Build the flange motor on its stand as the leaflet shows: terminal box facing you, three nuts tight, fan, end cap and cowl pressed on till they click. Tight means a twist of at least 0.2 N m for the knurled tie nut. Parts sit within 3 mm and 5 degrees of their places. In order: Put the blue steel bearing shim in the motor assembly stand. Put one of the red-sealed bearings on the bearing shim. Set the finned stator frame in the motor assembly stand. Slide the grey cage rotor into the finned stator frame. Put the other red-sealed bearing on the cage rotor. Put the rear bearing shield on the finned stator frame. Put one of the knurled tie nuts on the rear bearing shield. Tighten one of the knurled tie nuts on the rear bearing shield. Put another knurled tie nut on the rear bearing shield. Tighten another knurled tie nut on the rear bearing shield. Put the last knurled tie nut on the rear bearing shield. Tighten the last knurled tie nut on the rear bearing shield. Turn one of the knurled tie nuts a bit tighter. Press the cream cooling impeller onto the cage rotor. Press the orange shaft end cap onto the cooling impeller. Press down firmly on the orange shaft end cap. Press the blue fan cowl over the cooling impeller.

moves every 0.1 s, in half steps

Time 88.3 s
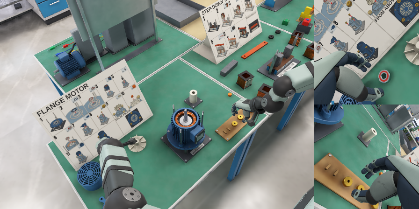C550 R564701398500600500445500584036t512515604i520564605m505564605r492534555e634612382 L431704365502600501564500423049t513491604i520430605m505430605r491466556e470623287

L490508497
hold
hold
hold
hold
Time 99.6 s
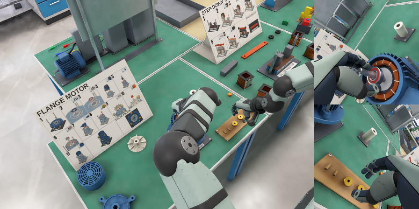C550 R564702398500600500445500584036t512515604i520564605m505564605r492534555e634612383 L505679386502600500551499414027t513482604i520440605m505445605r491464547e497601305

L500510498
L499510496
L499510496
L499510496
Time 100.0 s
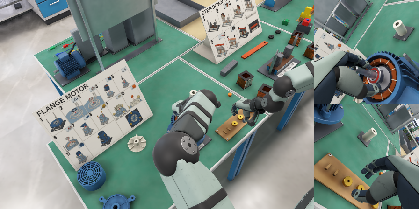C550 R564702398500600500445500584036t512515604i520564605m505564605r492534555e634612383 L505681386502600500551499414027t513482604i520440605m505445605r491464547e497602306

L500508498
L500506498
L499506496
hold
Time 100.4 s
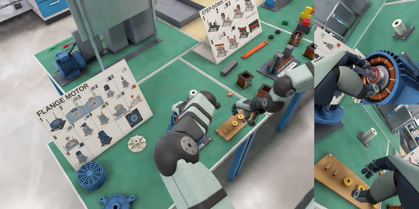C550 R564701398500600500445500584036t512515604i520564605m505564605r492534555e634612383 L505683386502600501551500414027t513482604i520440605m505445605r491464547e497603306

Lt501491498i499505499m500502499
Lt501490498i499506499m500503499
Lt501489498i499507499
Lt500492499i500505499m500502499
Lt500497500i500502500m500501500
L500500498t500501500i500499500m500499500
hold
L499498496t500501500i500499500m500498500
L499496496i500498500m500498500
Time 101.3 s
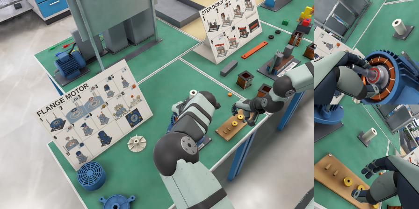C550 R564702398500600500445500584036t512515604i520564605m505564605r492534555e634612383 L505683386502600500551499414029t512484604i520439605m505445605r491464547e497603306

L499492496t501503500i500497500m500496500
L502486498i500497500
L499478496i500499500m500497500r500500501
L497462494502500500500t499500500m500495500r500501504
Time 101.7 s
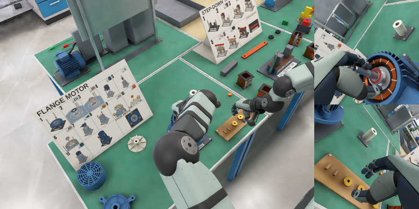C550 R564702398500600500445500584036t512515604i520564605m505564605r492534555e634612383 L505681386502600500551499414035t513486605i520436605m505441605r491464547e497602305

L495448491503500495500e485480482
L483440478507500489500t500503500i500496500m500493501r500501505
L467442464510500482500t500504500i500495500m500494501r500501504
L450452448515500476500r500501504
